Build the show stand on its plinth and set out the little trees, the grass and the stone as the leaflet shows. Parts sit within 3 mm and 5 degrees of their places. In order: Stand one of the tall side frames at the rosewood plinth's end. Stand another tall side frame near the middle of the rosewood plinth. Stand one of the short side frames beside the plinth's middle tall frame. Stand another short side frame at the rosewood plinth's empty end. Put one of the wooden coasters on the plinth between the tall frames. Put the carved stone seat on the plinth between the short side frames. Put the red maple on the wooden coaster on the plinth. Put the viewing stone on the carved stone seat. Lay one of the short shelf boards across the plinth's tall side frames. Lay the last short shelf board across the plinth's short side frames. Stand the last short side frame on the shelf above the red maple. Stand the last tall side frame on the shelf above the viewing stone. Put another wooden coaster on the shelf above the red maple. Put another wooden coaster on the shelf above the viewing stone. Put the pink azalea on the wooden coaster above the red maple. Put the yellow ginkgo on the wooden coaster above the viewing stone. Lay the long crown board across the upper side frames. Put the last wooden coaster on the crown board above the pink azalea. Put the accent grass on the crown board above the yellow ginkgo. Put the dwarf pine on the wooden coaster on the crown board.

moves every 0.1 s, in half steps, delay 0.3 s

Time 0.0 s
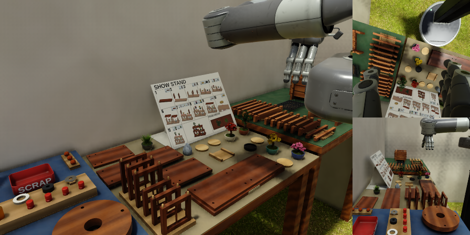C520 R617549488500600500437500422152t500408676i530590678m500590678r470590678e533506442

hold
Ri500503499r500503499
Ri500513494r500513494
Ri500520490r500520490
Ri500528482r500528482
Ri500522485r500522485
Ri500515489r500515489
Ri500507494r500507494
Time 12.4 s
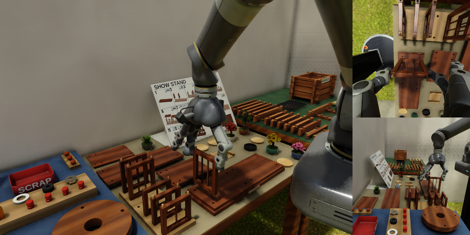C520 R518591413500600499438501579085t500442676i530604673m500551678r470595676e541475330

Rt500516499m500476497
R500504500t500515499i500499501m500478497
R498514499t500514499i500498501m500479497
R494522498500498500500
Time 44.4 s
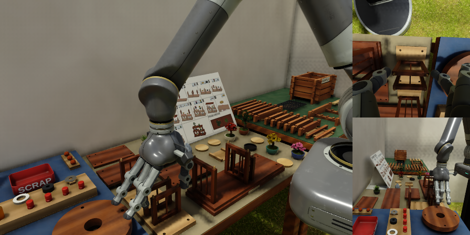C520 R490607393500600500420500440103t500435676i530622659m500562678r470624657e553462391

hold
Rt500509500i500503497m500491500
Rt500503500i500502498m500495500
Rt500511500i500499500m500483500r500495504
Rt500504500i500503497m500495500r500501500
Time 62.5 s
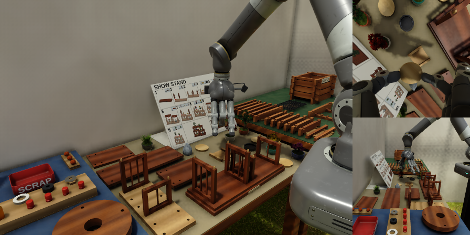C520 R541593488499600501502501400047t500463659i530610669m500533660r470611668e586463420

R482490378496464499500
R483498380498464499500t500511496i500501499m500483494r500499501
R487502401498472499500i500502498m500483493r500498501
R489504425498478499500i500503498r500498501e511490466
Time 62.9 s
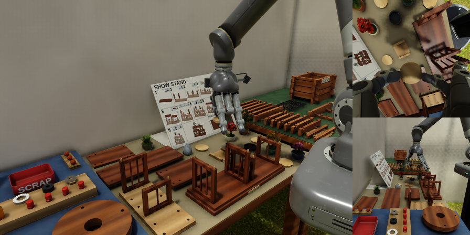C520 R538584463500600501526501403047t500463659i530608670m500533660r470611668e589454400

R492504436498482499500i500503498e517494480
R493512439498482499500r500496503e515496488
R491546434497480501500r500495503e502504518
R489582431497480501500
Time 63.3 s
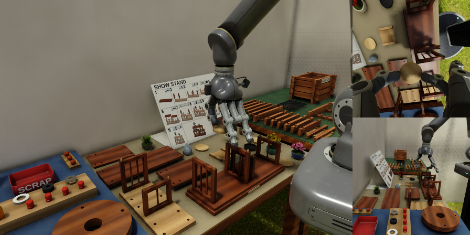C520 R535584443500600501545501411047t500463659i530604673m500533660r470609670e591451390

R490600442498484499500r500500499
R494598456500488500500r500499500
R496582473499492502500i500503498r500497502
R498562487499496502500r500494503
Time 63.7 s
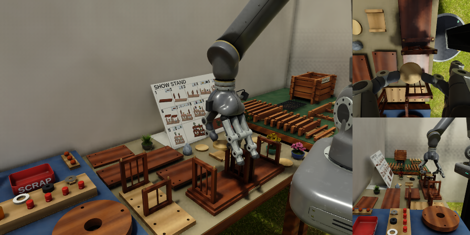C520 R533597429500600500558500418047t500463659i530605672m500533660r470603673e589454400

R499540496
R500524500r500498501
R502512501r500497501
R502506501
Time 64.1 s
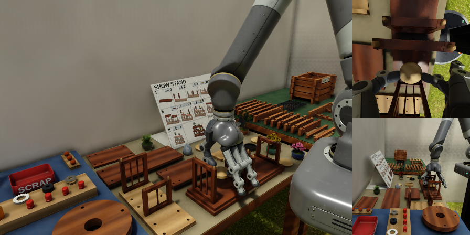C520 R532614423500600499562500421047t500463659i530605672m500533660r470600674e581460412

hold
Rr500498501
hold
hold
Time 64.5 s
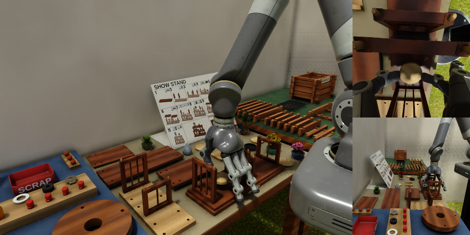C520 R532616423500600500562500421047t500463659i530605672m500533660r470596676e580461414

R500512500
R501522498
R498522499
R500516500
R500512500
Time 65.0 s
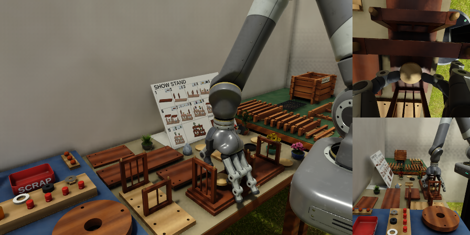C520 R532619423500600500562500421047t500463659i530605672m500533660r470595677e578462415

R500512500
R500510500
R500508500
hold
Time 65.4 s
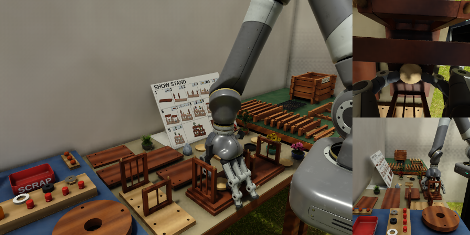C520 R532622423500600500562500421047t500463659i530605672m500533660r470595677e575464417

R500502500
hold
hold
R500498500t500506498i500502499m500491497
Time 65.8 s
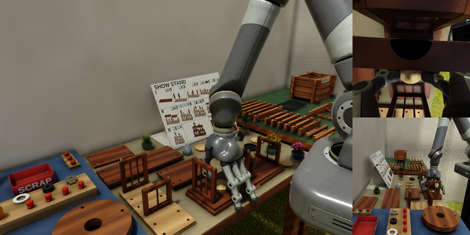C520 R532623423500600500562500421047t500463659i530605672m500533660r470595677e574464417

R500496500t500501500i500501500m500499500
R500494500t500499502m500502500
R500492500t500497505m500503502
R500488500t500496506m500505504
R500486500t500494509i500509494m500507510r500515492
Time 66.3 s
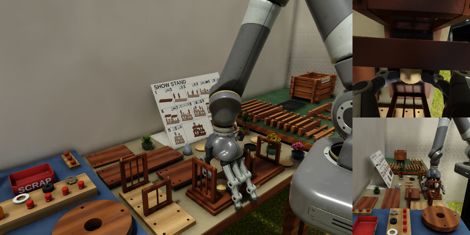C520 R532622423500600500562500421048t500462660i530605672m500533661r470595677e574464417

R501476498t500496506i500515489m500507510r500520488
R500468500t500496505i500512491r500521487
R502476501t500499501i500506495r500516489
Rt500499501i500505496r500511491
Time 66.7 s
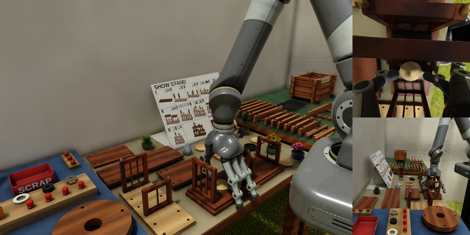C520 R532619423500600500562500421062t500456668i530611668m500541670r470606671e578462415

Rt500502499i500506495r500507494
Rt500502498i500506495
Rt500501499i500508493
Rt500493503i500503497m500506503r500496503
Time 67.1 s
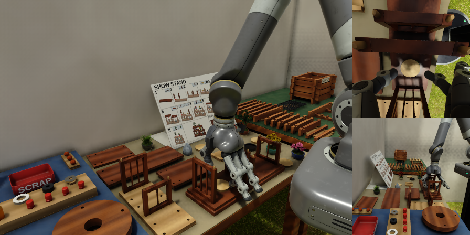C520 R533616423500600500562500421065t500454671i530616665m500543672r470622659e580460413

Rt500477509i500496503m500516506r500486511
Rt500466509i500484510m500537507r500474517
Rt500459502i500477512m500538503r500472516
Rt500471498m500526500r500479511
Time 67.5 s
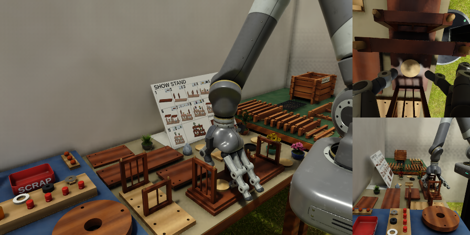C520 R533616423500600500562500421077t500449674i530615665m500549675r470619661e580460413

Rt500482497m500512499
Ri500497501m500507499
hold
R500496500t500503499i500494500m500497499r500495500
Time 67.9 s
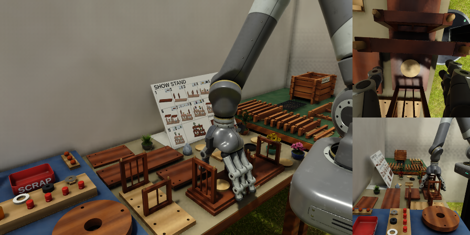C520 R533616423500600500562500421152t500410677i530592678m500586679r470592677e580460413

R499482502t500512500i500487500m500488500r500488500
R501466503500502500500r500488500
R504442508500506500500t500510499i500489499m500489499r500489499
R508420513500510500500t500508500i500489500m500490500r500489500
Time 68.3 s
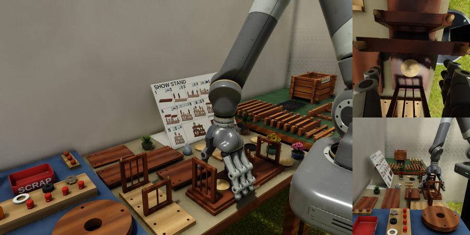C520 R532614424500600500562500421149t500412677i530585679m500584679r470585678e581460412

R511402516500512500500t500507500i500488500m500489500r500488500
R513396519498514499500t500506500i500488500m500488500r500488500
R518410534498524499500t500507499i500488500m500489500r500488500
R530434554498538499500t500507499i500488500m500489500r500488500
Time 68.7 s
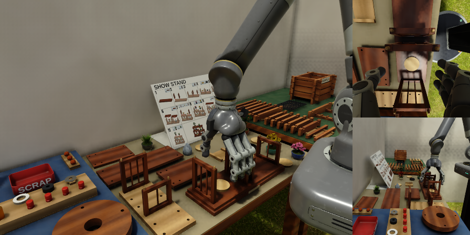C520 R534597426499600501556501417124t500423677i530570678m500571678r470570678e590453395

R541462573498552499500t500508499i500488500m500488500r500488500
R549484582498560499500t500509500i500488500m500488500r500488500
R552498585498560499500t500510500i500490500m500489500r500490500
R550500584501560498500t500511500i500495500m500495500r500495500
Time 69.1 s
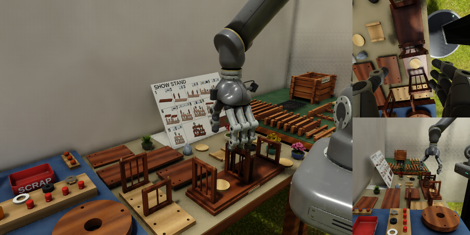C520 R540582437500600500531500405103t500431676i530556678m500557678r470556678e592450381

R550500584503560499500t500511500i500496500m500496500r500496500
R550500582503560499500t500511500i500498500r500498500
R550506582501560498500t500504500i500499500m500499500r500499500
R548516584500560500500t500504500i500496500m500496500r500496500
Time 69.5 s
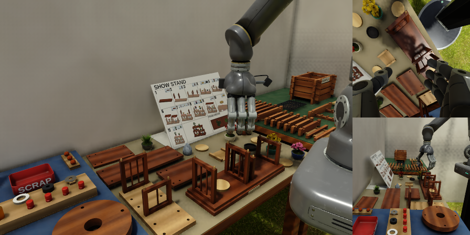C520 R551582455499600500485499401082t500442676i530547678m500548678r470547678e596451392

R548538584500560500500t500501500i500499500m500499500r500499500
R550558582503560499500t500505500
R548570584503560499500t500506500i500498500m500498500r500498500
R548570584503560499500t500501500i500501500m500501500r500501500
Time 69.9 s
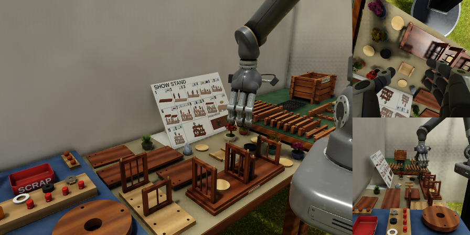C520 R562586474499600499442498418074t500448676i530545678m500545678r470544678e600456407

R543572573503554499500t500502500
R537574561503544499500m500501500e508548570
R523568539503530499500
R514556522502516501500
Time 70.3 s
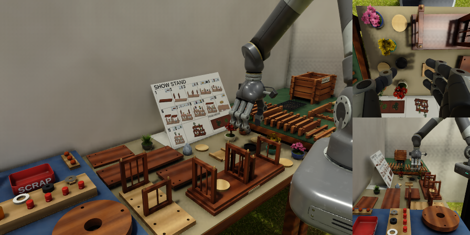C520 R573602492500600499412499452071t500451676i530545678m500545678r470545678e602466425

R504536508
R499522502
R498512499
R498506499
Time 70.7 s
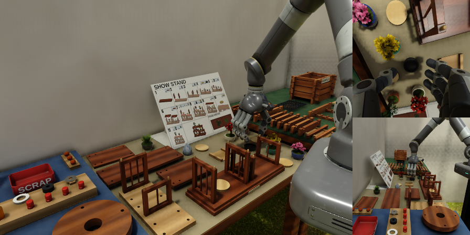C520 R577614498500600499406499466070t500452676i530545678m500545678r470545678e603473435

hold
hold
R497514501501500498500
R495528503
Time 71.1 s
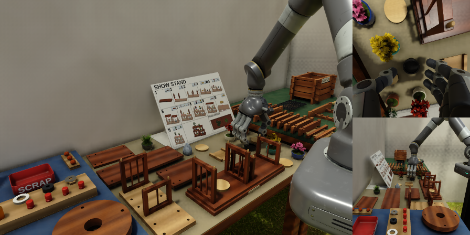C520 R577616498500600500406499465070t500452676i530545678m500545678r470545678e603474436

R496536501
R500536500502500501500
R500528500
R500518500
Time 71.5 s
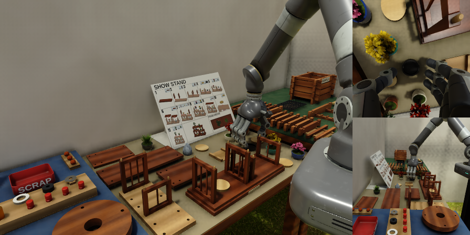C520 R576621498500600500406500465070t500452676i530545678m500545678r470545678e601477439

R500508500
hold
hold
Rt500504500i500496500m500496500r500496500
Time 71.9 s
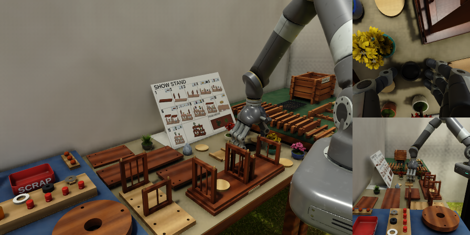C520 R576626498500600500406500465070t500452676i530545678m500545678r470545678e601479442

Rt500512500i500488500m500488500r500488500
Rt500512500i500488500m500488500r500488500
Rt500503500i500499500m500499500r500499500
Rt500511498i500495499m500494499r500495499
Rt500518495i500491498m500490498r500491498
Rt500523493i500487497m500487497r500487497
